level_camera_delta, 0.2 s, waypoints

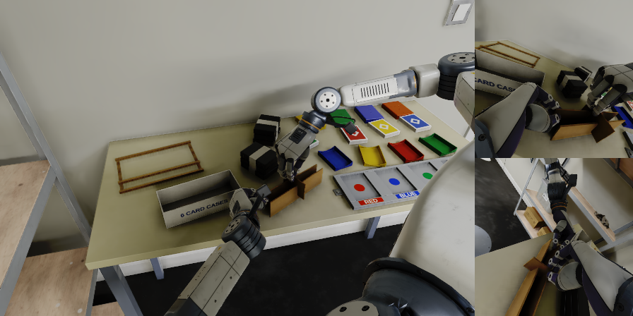R 130 600 656, -8 100 -3, -78 -8 -62, 0, tips 15 40 124, 24 53 125, 6 53 125, -10 42 56, -22 42 51. L 47 630 598, 61 53 59, 69 2 -73, 0, tips 15 -40 123, 24 -52 126, 6 -53 125, -10 -43 56, -22 -42 51. Base. Camera 671, -2 63 78, 100 3 0

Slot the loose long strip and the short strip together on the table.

R500500500500499500505t500497500i500502500m500502500r501499500l501499501 L500501500500500500501t502484494i498508496m500507497r500501500l501500501 B500500500
